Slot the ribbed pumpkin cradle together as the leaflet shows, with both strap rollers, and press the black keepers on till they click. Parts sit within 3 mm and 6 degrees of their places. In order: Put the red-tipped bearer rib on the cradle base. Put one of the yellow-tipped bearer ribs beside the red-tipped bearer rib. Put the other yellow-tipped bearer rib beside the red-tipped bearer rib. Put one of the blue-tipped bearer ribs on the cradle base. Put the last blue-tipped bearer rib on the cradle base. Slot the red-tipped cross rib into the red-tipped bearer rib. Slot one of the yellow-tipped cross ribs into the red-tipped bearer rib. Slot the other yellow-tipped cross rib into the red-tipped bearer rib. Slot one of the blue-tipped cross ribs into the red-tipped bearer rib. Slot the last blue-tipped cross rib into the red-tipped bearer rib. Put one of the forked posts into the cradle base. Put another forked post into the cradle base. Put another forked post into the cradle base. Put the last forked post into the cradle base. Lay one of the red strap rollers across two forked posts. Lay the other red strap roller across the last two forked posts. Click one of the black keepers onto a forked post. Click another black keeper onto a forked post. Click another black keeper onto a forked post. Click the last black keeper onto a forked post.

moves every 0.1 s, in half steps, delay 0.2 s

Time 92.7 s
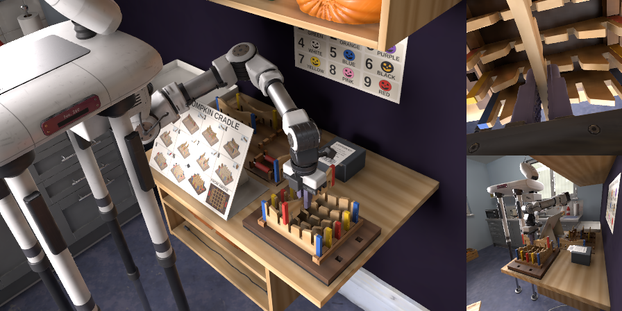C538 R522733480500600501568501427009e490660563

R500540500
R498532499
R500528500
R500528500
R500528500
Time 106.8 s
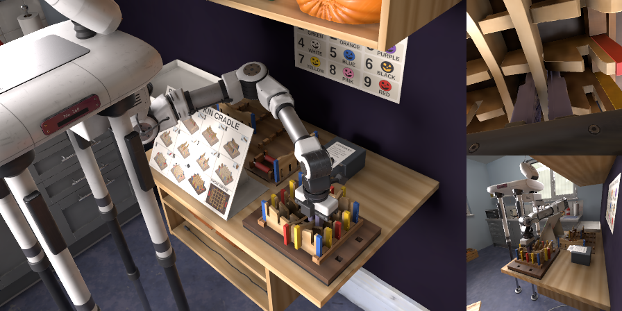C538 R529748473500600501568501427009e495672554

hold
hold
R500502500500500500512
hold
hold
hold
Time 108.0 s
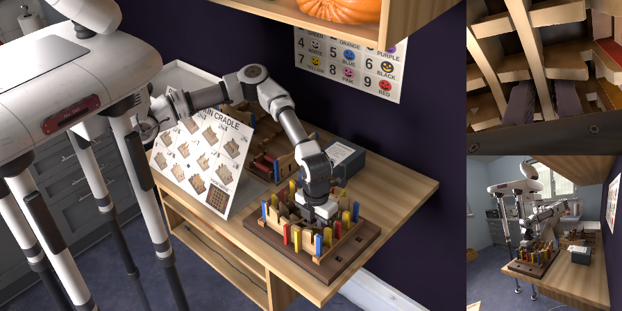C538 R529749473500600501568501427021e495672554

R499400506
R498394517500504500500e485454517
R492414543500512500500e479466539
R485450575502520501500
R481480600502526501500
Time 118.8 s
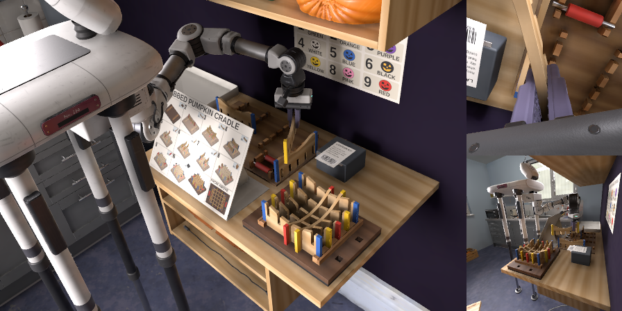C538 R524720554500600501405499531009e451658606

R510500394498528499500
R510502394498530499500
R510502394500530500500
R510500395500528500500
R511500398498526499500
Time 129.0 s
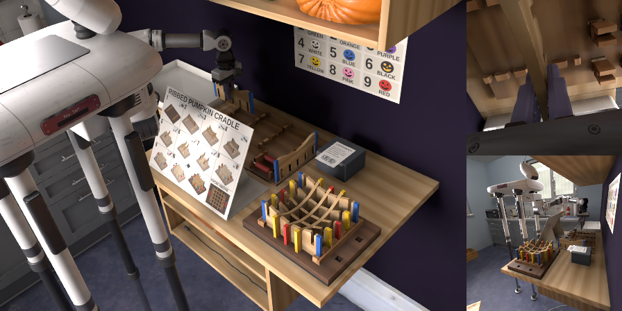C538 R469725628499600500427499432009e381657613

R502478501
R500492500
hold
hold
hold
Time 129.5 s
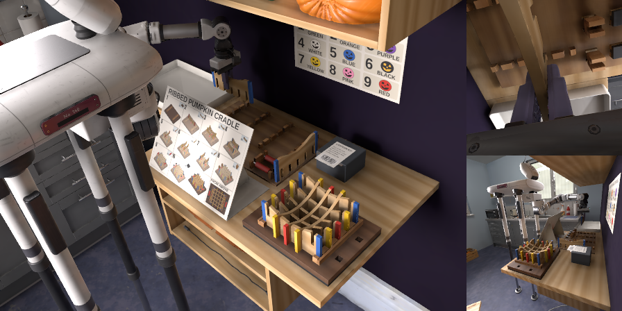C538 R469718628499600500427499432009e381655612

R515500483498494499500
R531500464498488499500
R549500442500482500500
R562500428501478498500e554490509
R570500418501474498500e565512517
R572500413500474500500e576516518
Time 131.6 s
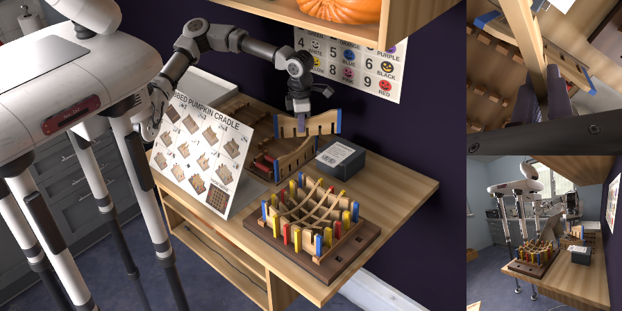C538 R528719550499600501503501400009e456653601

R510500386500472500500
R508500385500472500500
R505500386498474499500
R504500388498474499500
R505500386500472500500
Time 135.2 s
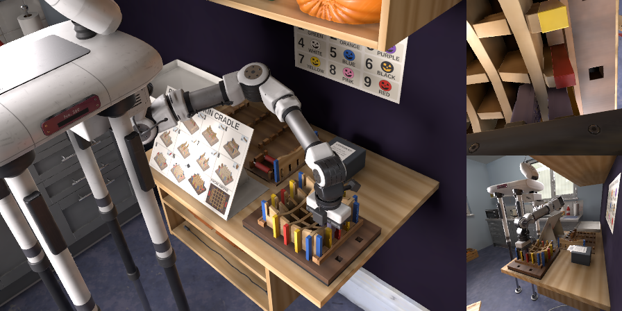C538 R536747466500600500568501427009e496666543

R500502500501500498511
hold
hold
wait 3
R500496500
R500480500
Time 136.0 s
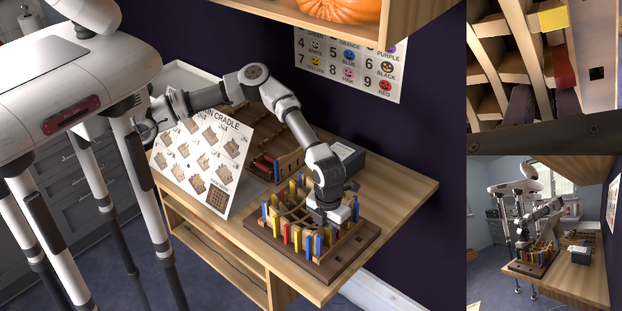C538 R536747466500600501568500427020e496666543

R500458500
R500432500
R501410503
R500404518
R499412538
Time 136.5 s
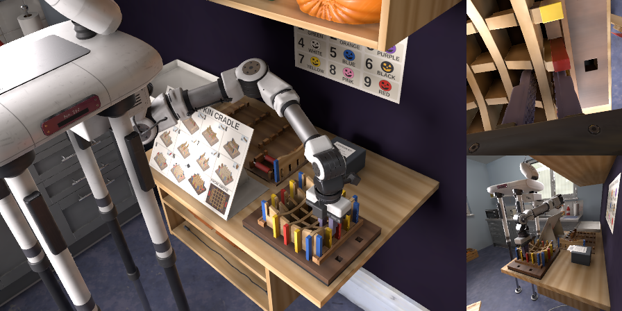C538 R536736466500600501568500427020e494659544

R499444569
R499476596e475490581
R499496609e475518595
R499500609e472524591
R498502606
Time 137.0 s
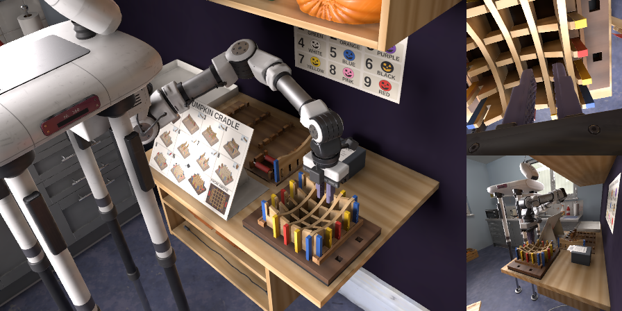C538 R535721482501600501568500427020e488654561

R500500607
R500502607
R500502607
R498502606499498502500
R498500608
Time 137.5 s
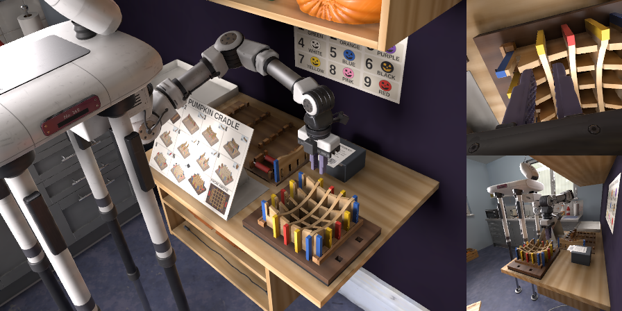C538 R535721511500600501568500427020e477655582

R499500609
R500502607
R499502605
R498502599
R498502584
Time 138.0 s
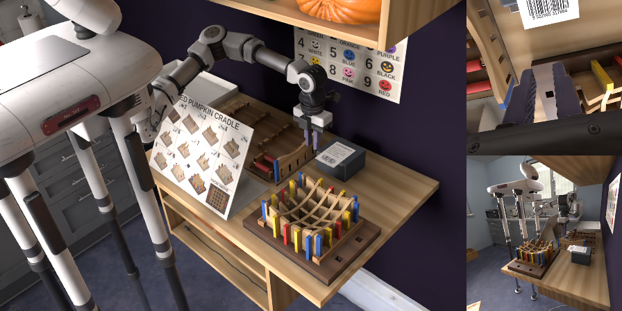C538 R534722540500600500569500427020e463656597

R500500567
R500500549
R499500533
R501500516
hold
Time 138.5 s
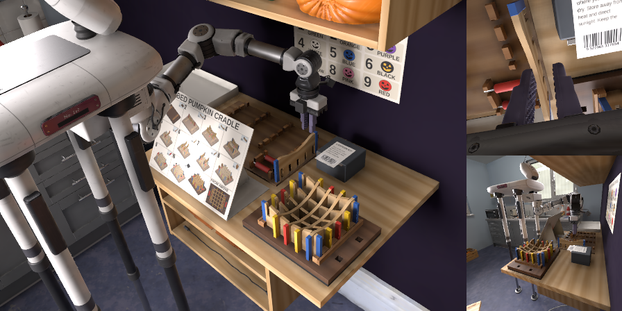C538 R534722558499600500569500427020e456657603

hold
hold
R490516497
R480534495
R472556493
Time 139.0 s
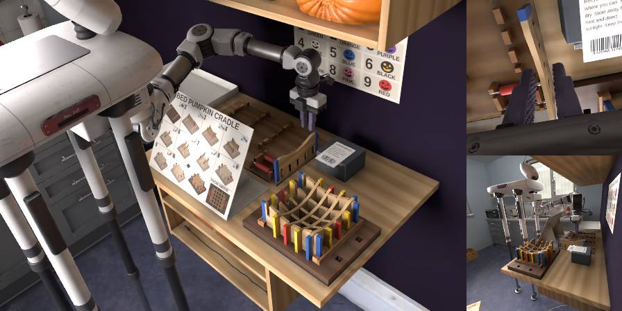C538 R533723559499600500569500427020e455658603

R470572492
R476580495
R487576498
R495568497
R498560499
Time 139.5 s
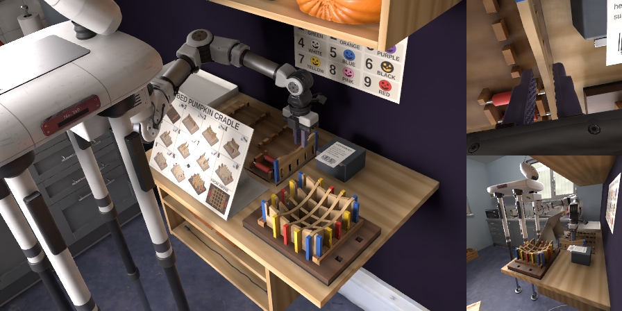C538 R527741558499600500569501427020e454665606

R500544500
R500530500
R500514500
hold
hold
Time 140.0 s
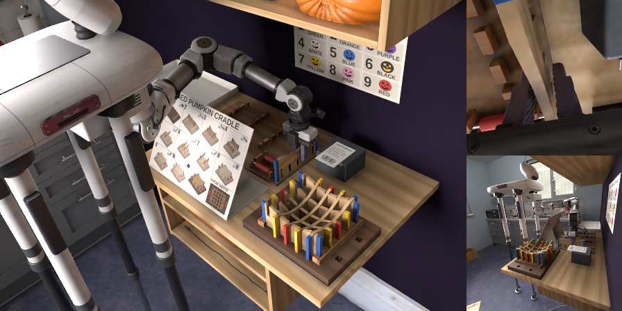C538 R527752558499600500569500427020e455670606

R500500500502500501480
hold
hold
hold
hold
hold
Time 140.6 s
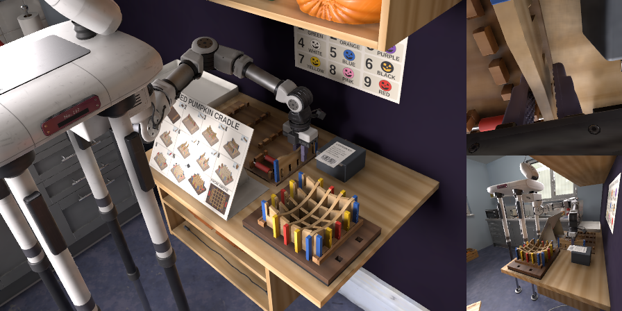C538 R527752558499600501569501427017e456670606

R500496500
R500480500
R500460500
R500434500
R500414500e486466502
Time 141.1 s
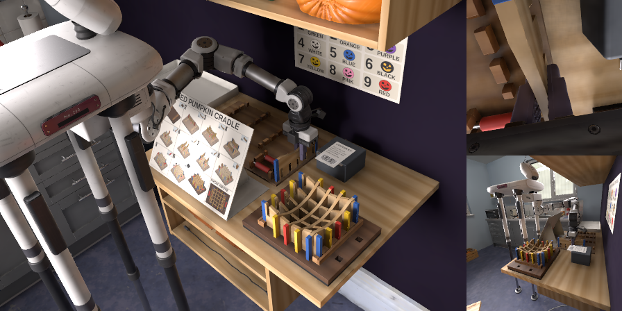C538 R527749558499600501569501427009e455668606

R500404500e485460499
R500408500500500500500
R500420500
R500436500
R500454500
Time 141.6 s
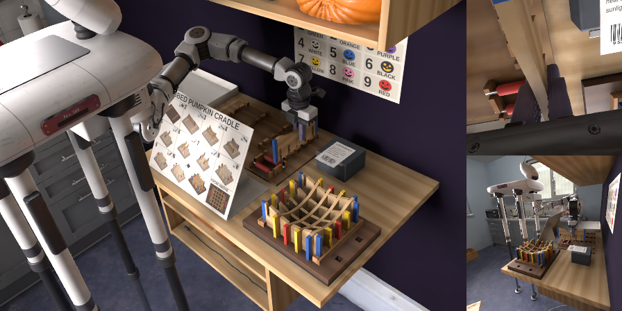C538 R527726558500600501569501427009e452657605

R500470500
R500486500
hold
hold
R507500481
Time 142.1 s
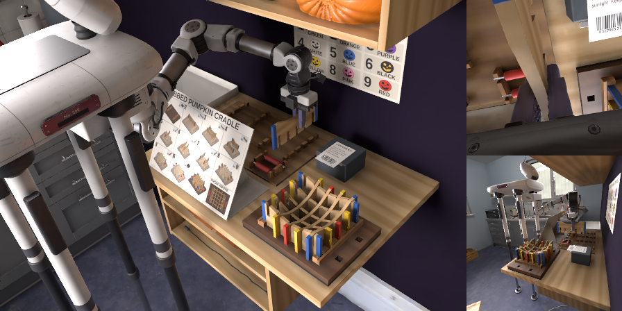C538 R527717558499600501569501427009e451654604

R514502458
R520502429
R520504410
R506504398
R487504395498502499500
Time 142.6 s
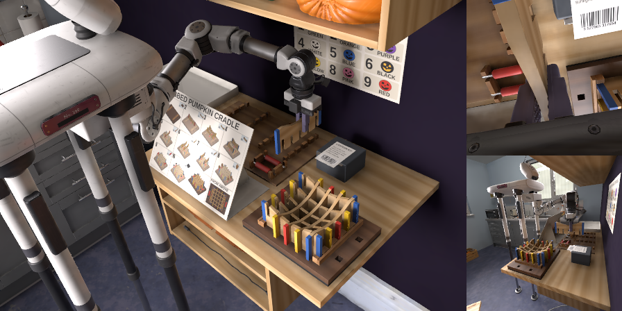C538 R530718547499600501569501427009e460653598

R468504397
R456504400e533500470
R452504403e538524474
R454504408e538526472
R460504422
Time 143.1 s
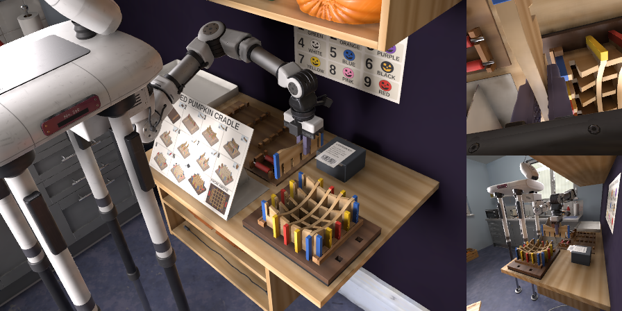C538 R524719520500600501568501427009e470654589

R469502437
R478500455
R486500471
R492500485
R498500495499500502500
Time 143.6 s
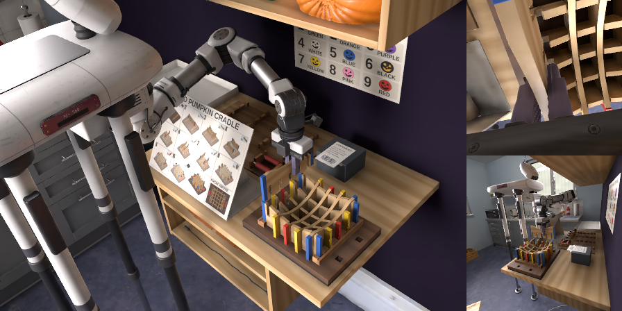C538 R516720503500600501568501427009e476654583

R500500500
hold
hold
hold
R500518500
R500538500
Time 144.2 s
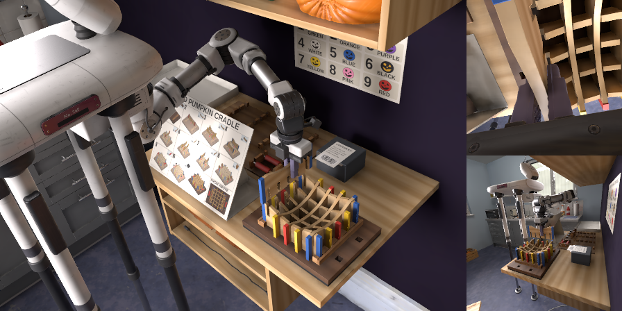C538 R515720501499600500568501427009e477654582

R500550500
R500552500
R500550500
R500546500
R500538500
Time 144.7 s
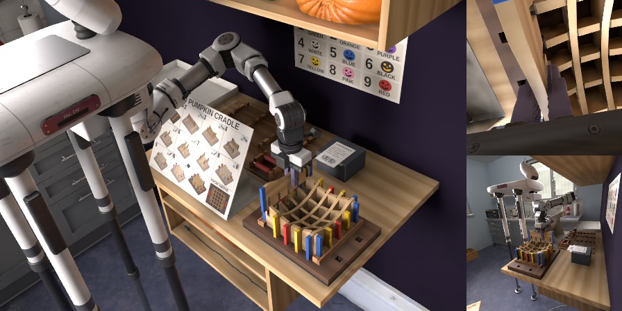C538 R515731501499600500568501427009e479660582

R500532500
R500528500
R500526500
R500526500
R500526500
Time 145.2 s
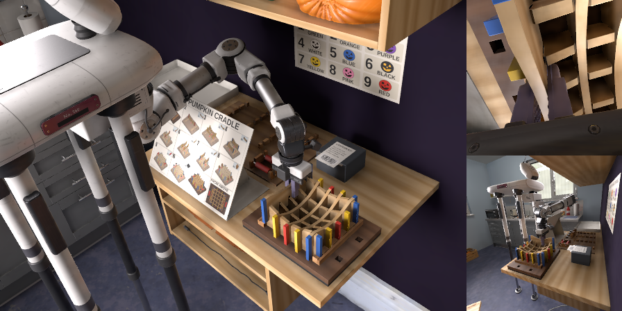C538 R515740502499600500568501427009e480663582

R500524500
R500522500
R500514500
hold
hold
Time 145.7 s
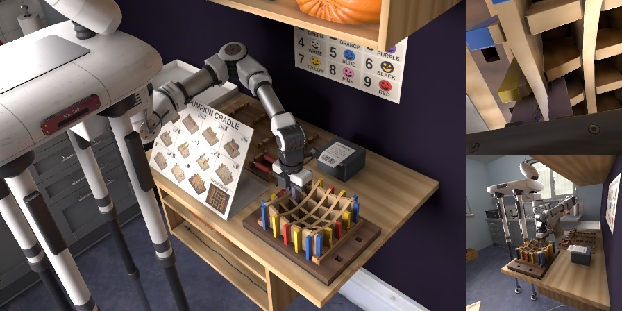C538 R515747501499600500568501427009e481667581

R500502500500498500511
hold
R500502500500500500500
hold
R500500500
hold
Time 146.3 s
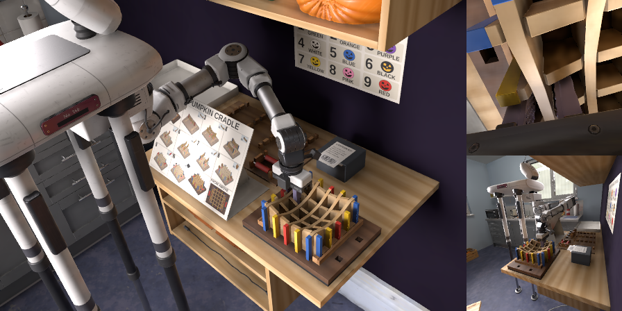C538 R515747501499600500568501427020e481667581

R500488500
R500470500
R500446500
R500420500
R500406509500502500500
R500406527500508500500e472464520
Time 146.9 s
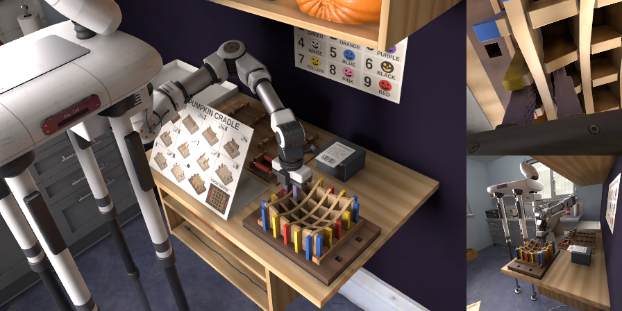C538 R515739501499600500568501427020e479661582

R500428554500516500500
R499460582500526500500
R498486602500532500500
R498498608502534501500
R493500608502534501500
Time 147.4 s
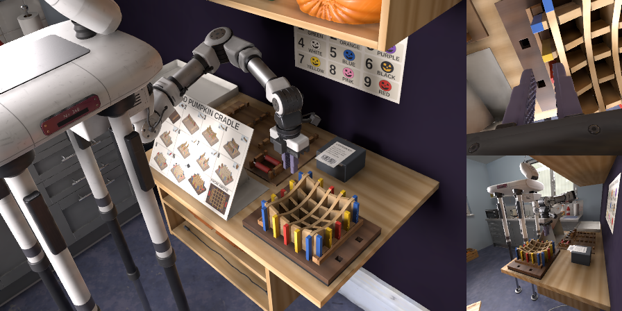C538 R515721515500600500557500418020e467656594

R488500606500534500500
R478500603500536500500
R466500599500536500500
R455502594502536501500e411524549
R447500590502536501500
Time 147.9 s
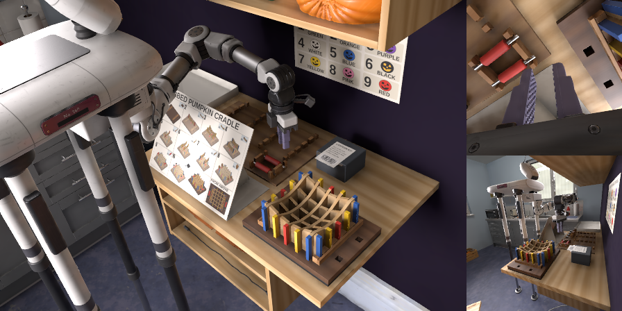C538 R512721540500600500531500405020e451660606

R439500586500538500500
R434500583500538500500
R431500580502536501500
R431500580502536501500
R430500582501536503500
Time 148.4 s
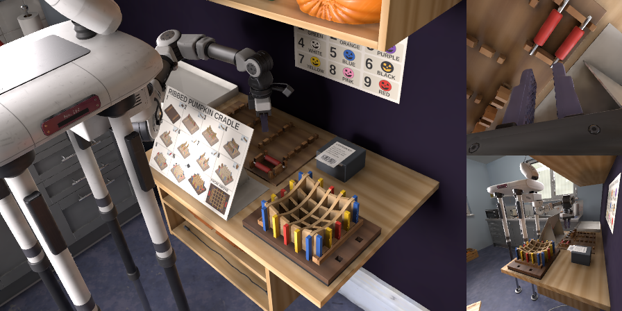C538 R495721566500600500494500400020e419667618

R429502581499536502500
R429500581500536500500
R431500580500538500500
R431500580502538501500e408528483
R431500580502536501500e407510476
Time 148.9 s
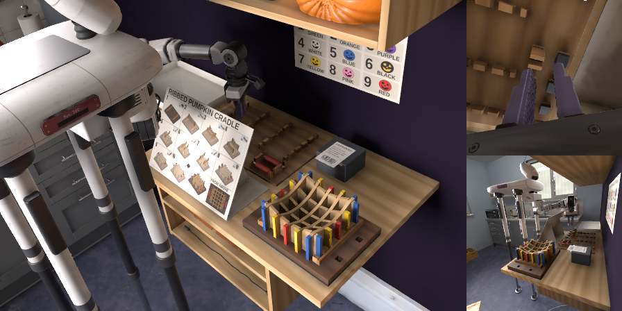C538 R476721587500600500462500408020e390673618

R430502582502536501500e409488468
R430504582502536501500e419492466
R439524568500532500500e434522472
R458556548499524502500
R478574527499514502500
